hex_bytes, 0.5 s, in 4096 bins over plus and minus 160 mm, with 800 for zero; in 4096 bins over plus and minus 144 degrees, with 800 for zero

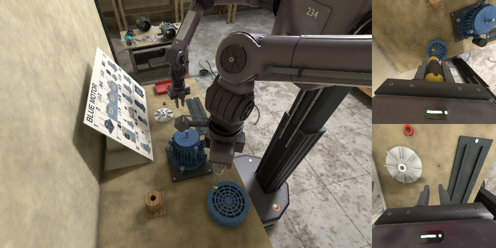R -55 736 792, 0 100 0, 91 0 42, 22. L 69 435 252, 1 100 1, 19 -1 98, 32. Base. Camera 821, -2 75 66, 100 3 0

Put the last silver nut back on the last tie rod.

9DC8F99617FE80588ECC98018047FF800800800FFF800800800
